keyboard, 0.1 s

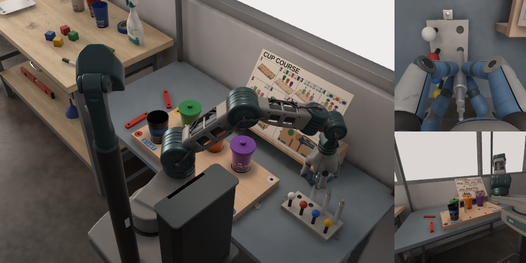R 414 1112 948, 0 100 0, 100 0 -6, 12, tips 0 -16 156, 16 0 157, 0 15 157, -15 0 157. Base. Camera 1226, 0 68 74, 100 0 0

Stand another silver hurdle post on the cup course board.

> a10 r21 w3 x12
